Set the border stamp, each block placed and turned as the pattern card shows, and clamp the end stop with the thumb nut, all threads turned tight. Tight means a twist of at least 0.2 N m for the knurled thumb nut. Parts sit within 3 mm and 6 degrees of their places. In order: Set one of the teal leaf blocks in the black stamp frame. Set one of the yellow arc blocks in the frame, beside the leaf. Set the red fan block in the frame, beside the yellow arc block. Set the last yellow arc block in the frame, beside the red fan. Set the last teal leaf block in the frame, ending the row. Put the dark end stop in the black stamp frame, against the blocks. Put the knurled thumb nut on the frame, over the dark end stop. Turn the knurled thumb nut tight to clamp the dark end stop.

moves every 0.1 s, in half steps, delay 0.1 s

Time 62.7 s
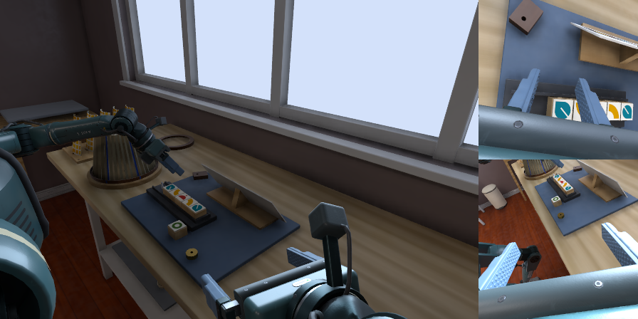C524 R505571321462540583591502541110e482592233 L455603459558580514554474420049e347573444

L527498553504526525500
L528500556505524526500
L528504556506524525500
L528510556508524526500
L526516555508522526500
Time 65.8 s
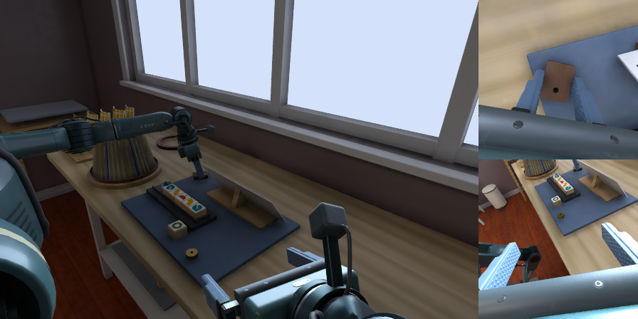C524 R505571321462540583591502541110e482592233 L468618483526596506525499403036e390569442

L500500500500500500496
hold
L500494500500500500496
L500486500
L498472499
L496460495500504500500
L492456490500512500500
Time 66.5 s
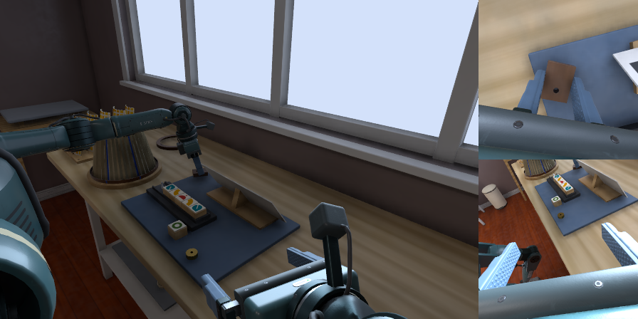C524 R505571321462540583591502541110e482592233 L468613483526597506524499403035e389567443

L485460482500520500500
L477468475497528501500
L474472469497534501500
L474478466498536499500
L471484467500536500500
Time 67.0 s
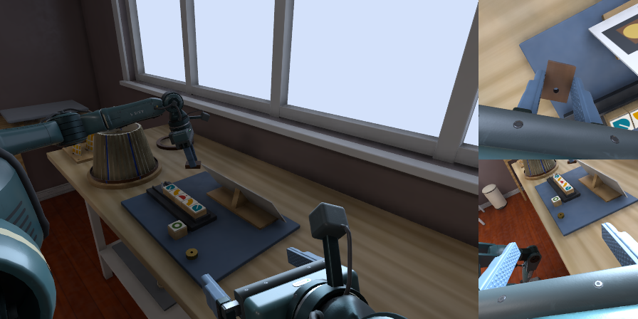C524 R505571321462540583591502541110e482592233 L462604476526596499498499400035e381565445

L473490468500536500500
L474496466497536501500
L474500466497536501500
L471500467500536500500
L473500468500534500500
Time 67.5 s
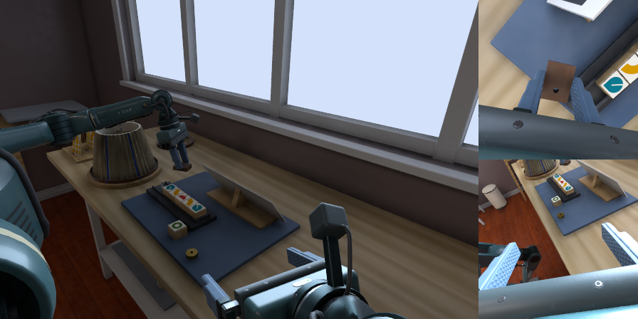C524 R505571321462540583591502541110e482592233 L454603467525596490464500407035e372566447

L473502468498536499500
L471504467498536499500
L472504465500536500500
L473506468499534502500
L474506469499532502500
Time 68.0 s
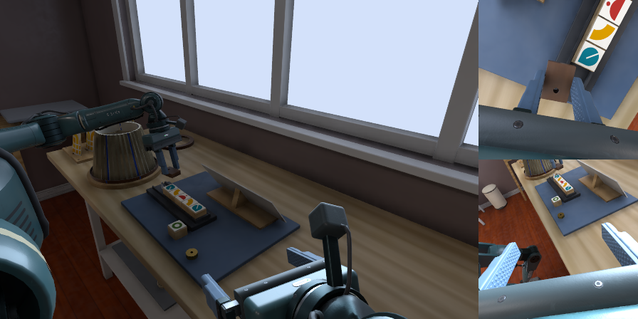C524 R505571321462540583591502541110e482592233 L447604458520596483435500424035e365567447

L479506476500526500500
L487502483498520499500
L492502490
L498502496500504500500
hold
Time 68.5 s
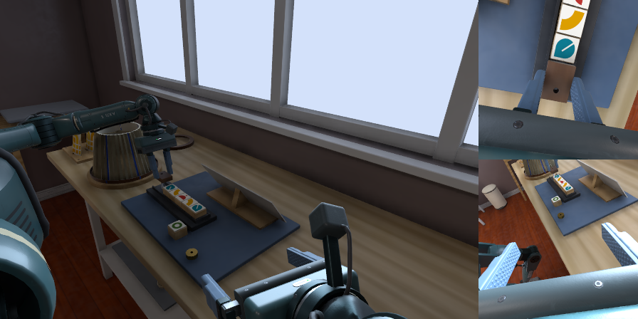C524 R505571321462540583591502541110e482592233 L443605454518596479425500434035e363568447

hold
hold
L498502499
L498504499
L497510501498498499500
L497514501
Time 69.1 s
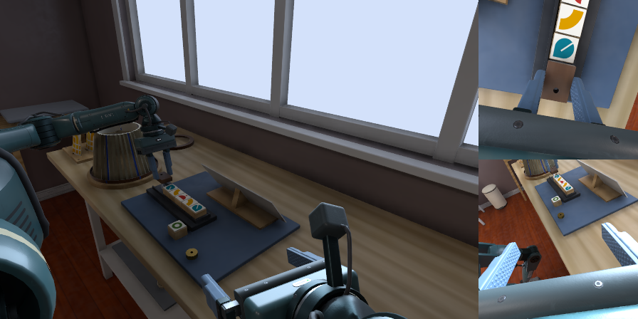C524 R505571321462540583591502541110e482592233 L443606453518596479425500434035e362568447

L500516500
L500518500
L500520500
L500520500
L500520500
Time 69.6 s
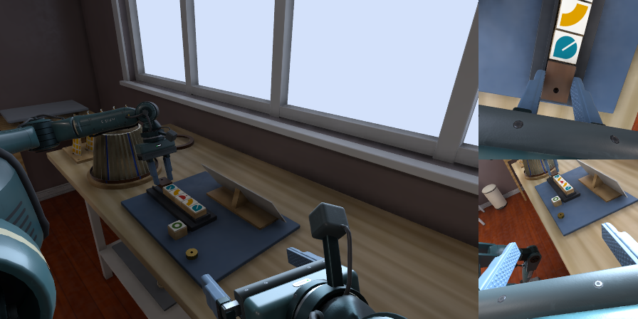C524 R505571321462540583591502541110e482592233 L443611454518596479425500434035e361570446

L498518499
L500514500
L500510500
hold
hold
